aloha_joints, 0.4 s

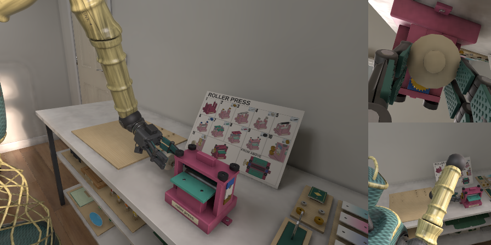R joints 121 10 21 111 -117 -85 -23, 777 -297 98, 50 -80 -34, 84 54 -1, 53. Torso joints 617. Base. Camera 634 -856 442, 30 89 -35, 95 -29 7
[2.113, 0.172, 0.363, 1.932, -2.044, -1.477, -0.397, 0.47, 0.617, 0.000, 0.000, 0.000]

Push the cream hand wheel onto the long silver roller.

[2.110, 0.183, 0.360, 1.925, -2.056, -1.473, -0.405, 0.34, 0.617, 0.000, 0.000, 0.000]
